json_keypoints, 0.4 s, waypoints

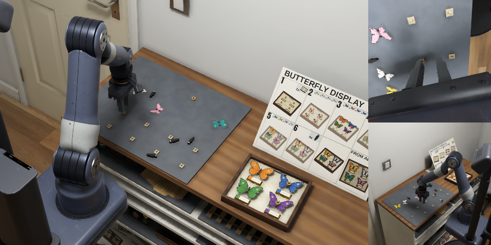R 434 130 87, 1 0 -100, -99 -11 -1, 26. Base. Camera -619 -777 1443, 59 37 -72, 55 -83 3
{"arm": {"points": [432.8, 130.0, 207.0, 456.6, 132.3, 87.2, 410.9, 127.3, 86.8]}, "base": [0.0, 0.0, 0.000]}

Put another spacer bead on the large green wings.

{"arm": {"points": [421.3, 254.5, 186.1, 444.2, 257.5, 66.1, 398.5, 252.1, 66.1]}}
